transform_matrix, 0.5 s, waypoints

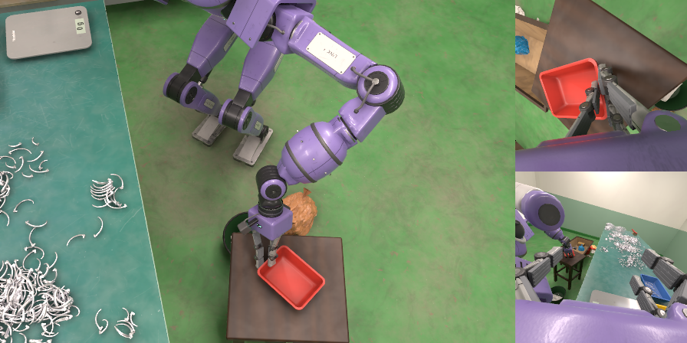R 335 -295 996, 64 77 -7, 77 -64 2, 128. L 614 460 492, 35 25 -90, -23 -91 -34, 6. Camera 1123 620 1771, -49 -21 -85, -48 87 6
right matrix: 0.025 0.771 0.636 0.335 0.069 -0.636 0.768 -0.295 0.997 0.025 -0.069 0.996; gripper: 0.128
left matrix: 0.909 -0.228 0.348 0.614 -0.323 -0.913 0.247 0.460 0.262 -0.337 -0.904 0.492; gripper: 0.006

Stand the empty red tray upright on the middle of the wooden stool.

right matrix: 0.025 0.771 0.636 0.336 0.069 -0.636 0.768 -0.295 0.997 0.025 -0.069 0.996
left matrix: 0.906 -0.230 0.355 0.614 -0.327 -0.914 0.241 0.460 0.269 -0.334 -0.903 0.488; gripper: 0.032
